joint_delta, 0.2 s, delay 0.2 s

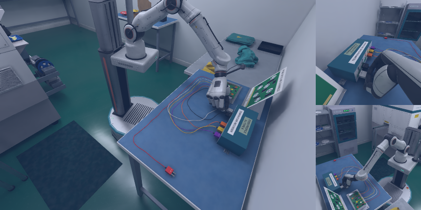R joints 7 49 83 -81 53 145, 792 -247 18, 51 -14 -85, -27 -96 -1, 0, tips 25 58 152, 26 77 154, 9 61 102, -14 57 92, -30 56 82. Torso joints 567. Base. Camera 628 -949 615, -25 67 -70, 92 39 3

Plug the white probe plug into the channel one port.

R501523456514508471500t500499502i500501502m500501501r500500500l500500500 B499500500
